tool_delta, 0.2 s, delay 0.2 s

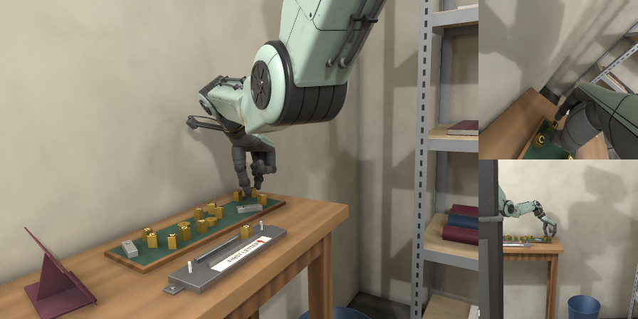R 19 244 902, 2 100 2, 59 -3 80, 11, tips 20 35 149, 21 78 150, 8 53 89, -14 48 79. Base. Camera 285, -1 19 98, 100 6 0

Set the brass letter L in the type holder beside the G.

R500499505500500500490t500507500i501493500m499500499r500500499 B500500500
